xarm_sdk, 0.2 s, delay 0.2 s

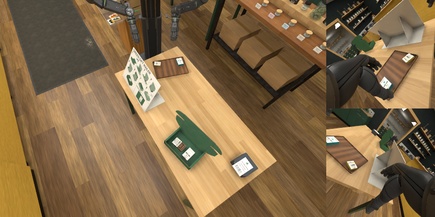R 416 -149 204, 13 3 -99, 97 20 14, 81, tips 12 -11 103, 18 88 105, 3 90 106, -10 90 102, -24 88 86. L 418 151 202, 14 -3 -99, -97 21 -14, 68, tips 13 1 104, 18 -79 105, 3 -80 105, -11 -80 102, -23 -80 90. Base. Camera 1594 -76 1219, -44 6 -90, 11 99 1
right.set_servo_cartesian([416.0, -149.1, 204.5, 172.2, 0.1, 101.9])
right.set_gripper_position(850)
right.move_thumb(12.4, -10.9, 103.1)
right.move_index(17.5, 88.1, 104.6)
right.move_middle(3.2, 89.7, 105.7)
right.move_ring(-10.3, 89.9, 101.9)
right.move_little(-23.7, 88.0, 85.7)
left.set_servo_cartesian([417.7, 151.1, 202.1, -172.0, -0.2, -102.1])
left.set_gripper_position(716)
left.move_thumb(13.0, 1.1, 104.3)
left.move_index(18.1, -79.2, 105.2)
left.move_middle(3.2, -79.5, 105.2)
left.move_ring(-10.9, -80.5, 102.0)
left.move_little(-23.1, -80.4, 89.6)
base.move(0.0, 0.0, 0.0)

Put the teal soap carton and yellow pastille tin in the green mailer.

right.set_servo_cartesian([413.8, -150.2, 205.2, 172.2, 0.1, 101.9])
right.move_thumb(12.5, -11.9, 102.8)
right.move_index(17.5, 89.2, 104.1)
right.move_middle(3.3, 89.4, 105.7)
right.move_ring(-10.3, 89.8, 101.9)
right.move_little(-23.8, 88.1, 85.8)
left.set_servo_cartesian([415.4, 150.0, 203.2, -172.0, -0.1, -102.1])
left.set_gripper_position(720)
left.move_thumb(13.0, 1.0, 104.4)
left.move_index(18.1, -79.4, 105.2)
left.move_middle(3.2, -79.7, 105.2)
left.move_ring(-10.9, -80.5, 102.8)
left.move_little(-23.1, -80.6, 90.0)
base.move(12.0, -3.3, 2.5)
